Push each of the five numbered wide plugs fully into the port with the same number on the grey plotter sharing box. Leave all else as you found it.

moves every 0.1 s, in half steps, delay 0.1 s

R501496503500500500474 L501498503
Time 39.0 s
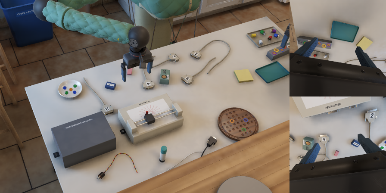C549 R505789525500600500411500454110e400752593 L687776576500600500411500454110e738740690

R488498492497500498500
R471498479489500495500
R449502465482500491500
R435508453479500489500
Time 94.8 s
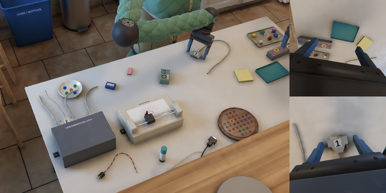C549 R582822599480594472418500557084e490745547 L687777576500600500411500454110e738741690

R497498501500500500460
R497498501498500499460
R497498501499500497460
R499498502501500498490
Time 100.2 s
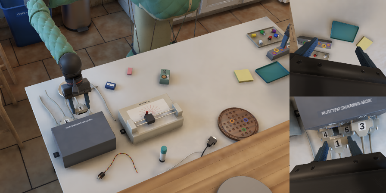C549 R448809488515594469410500455054e384760618 L687777576500600500411500454110e738740690

R507504497
hold
hold
hold
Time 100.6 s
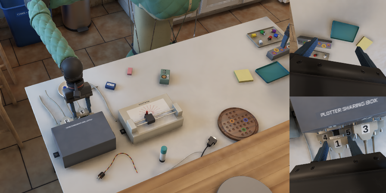C549 R449811487515594469410500455054e384760617 L687777576500600500411500454110e738740690

R501496503
hold
R502494504
hold
R502494504
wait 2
R506496494
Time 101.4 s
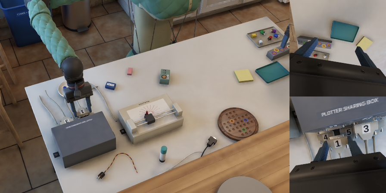C549 R449811487515594469410500455054e384760618 L687777576500600500411500454110e738740690

R509496487
R509496487
R505496492
R505494496
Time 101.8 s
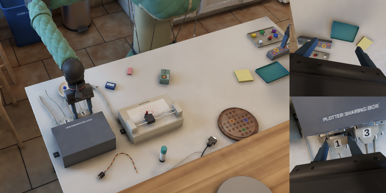C549 R450811484515594469410500455054e385759615 L687777576500600500411500454110e738740690

R505494496
R506496494498498499500
R505496492
R508496488497500498500
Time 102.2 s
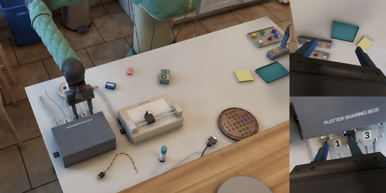C549 R451811483516594469411500455054e386759614 L687776576500600500411500454110e738740690

R510496485
R510496480
R511496479494500498500
R510496480
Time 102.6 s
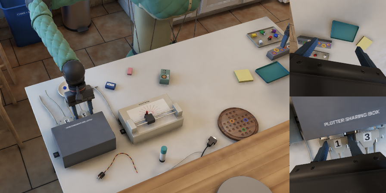C549 R452811482516594470411501455054e387758612 L687776576500600500411500454110e737740690

R507496485
R503496495496500499500
R501496503497500501500
R498496506
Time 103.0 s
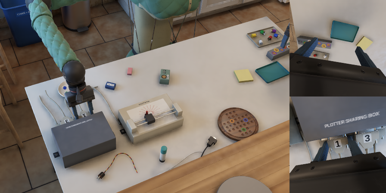C549 R452811482516594470411500455054e387758612 L687777576500600500411500454110e737740690

R499496509
R499496509
hold
hold
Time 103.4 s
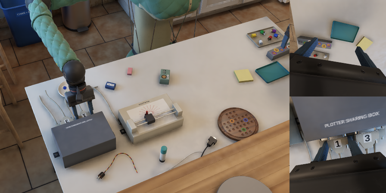C549 R452811482516593468411500455054e386759613 L687777576500600500411500454110e738740691

hold
R500496507502500501512
R501496506
R502496504
R502496501502500501500
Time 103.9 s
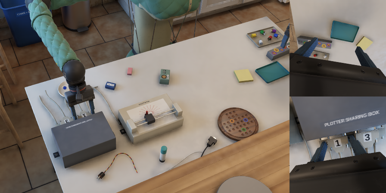C549 R451811483516594469411500455066e386758613 L687776576500600500411500454110e738740691

hold
R499492502
R496470509
R491446521
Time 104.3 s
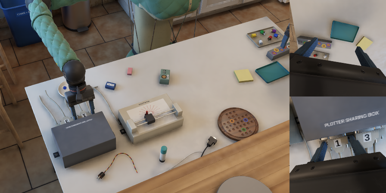C549 R451809483515594469411500455066e386758614 L687777576500600500411500454110e738740690

R481422533
R472412544e489508524
R462412551e485516531
R459418557500500500540e487518532
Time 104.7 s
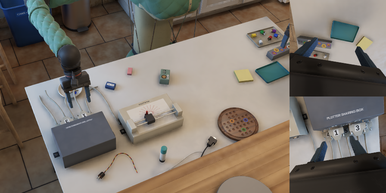C549 R445792491515594469411500455066e382761621 L687777576500600500411500454110e738741690

R458434554500500500540e487516532
R458448549500500500538
R468466539
R477476528
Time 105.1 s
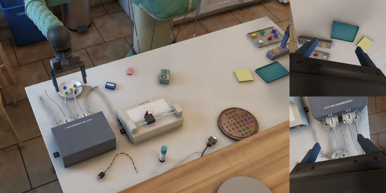C549 R437781501515594469410500455109e379765629 L687776576500600500411500454110e738740690

R489484517
hold
R501496503
hold
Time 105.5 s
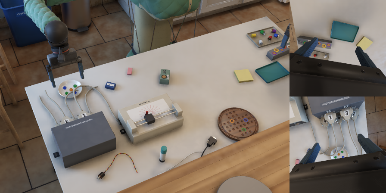C549 R435779503515594469411500455109e378765631 L687777576500600500411500454110e738740690

hold
hold
hold
hold
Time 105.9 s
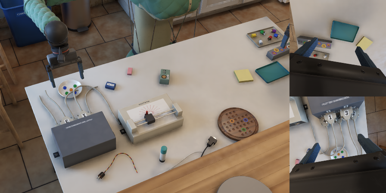C549 R435779503515594469411500455109e378765631 L687777576500600500411500454110e738740690

hold
hold
hold
hold
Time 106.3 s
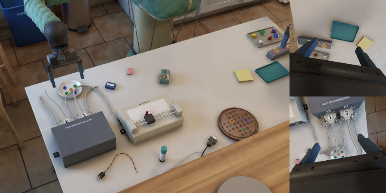C549 R435780503515594469411500455109e378765631 L687777576500600500411500454110e738740690

done
